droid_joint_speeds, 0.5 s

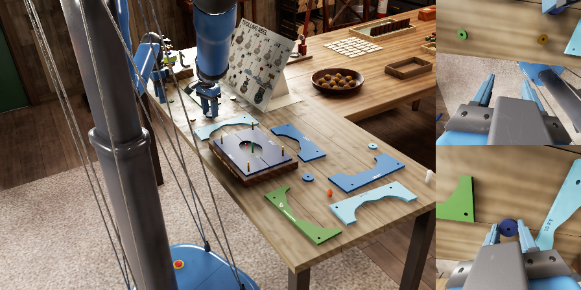R joints -52 35 43 0 -78 52, 416 208 18, 0 0 -100, 0 -100 0, 41. L joints 33 -16 124 0 -108 -58, 289 352 103, 0 0 -100, -42 -91 0, 59. Torso joints 777. Base. Camera -600 -900 830, 57 61 -54, 69 -72 -8

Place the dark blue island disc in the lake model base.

[0.11, -0.57, 1.12, -0.01, -0.56, 0.06, 0.67, 0.00, 0.00, 0.00, 0.00, 0.00, 0.00, 0.37, 0.000, 0.000, 0.000, 0.000]
